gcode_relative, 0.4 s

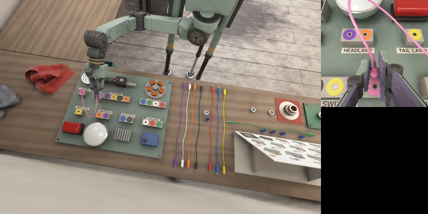R 607 -459 72, 70 -2 -72, -4 -100 0, 11. Base. Camera 893 -151 772, -35 -1 -94, -12 99 4

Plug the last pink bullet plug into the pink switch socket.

G91 G1 X-5.8 Y0.5 Z9.9 A-0.2 B-0.6 C0.0 S5.4
